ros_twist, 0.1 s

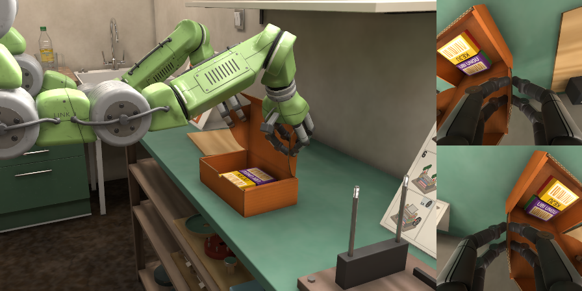R 658 -133 155, 38 26 -89, -54 84 2, 0, tips 18 -9 145, 18 5 144, -18 7 144, -18 -7 144. L 643 116 154, 42 -21 -88, 41 91 -2, 0, tips 19 9 145, 18 -5 144, -18 -8 145, -18 7 145. Base. Camera 144 -901 470, 38 87 -32, 92 -40 -1

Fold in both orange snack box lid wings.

right_twist: {linear: {x: -0.009, y: 0.028, z: 0.002}, angular: {x: -0.10, y: 0.02, z: -1.03}}
right_gripper: {position: 0.000}
right_thumb: {thumb_x: 0.000, thumb_y: 0.000, thumb_z: 0.000}
right_index: {index_x: 0.000, index_y: -0.010, index_z: 0.000}
right_middle: {middle_x: 0.000, middle_y: 0.000, middle_z: 0.000}
right_ring: {ring_x: 0.000, ring_y: 0.000, ring_z: 0.000}
left_twist: {linear: {x: -0.003, y: -0.034, z: 0.003}, angular: {x: 0.07, y: 0.04, z: 1.07}}
left_gripper: {position: 0.000}
left_thumb: {thumb_x: 0.000, thumb_y: 0.000, thumb_z: 0.000}
left_index: {index_x: 0.000, index_y: 0.000, index_z: 0.000}
left_middle: {middle_x: 0.000, middle_y: 0.000, middle_z: 0.000}
left_ring: {ring_x: 0.000, ring_y: 0.000, ring_z: 0.000}
cmd_vel: {linear: {x: 0.000, y: 0.000}, angular: {z: 0.00}}
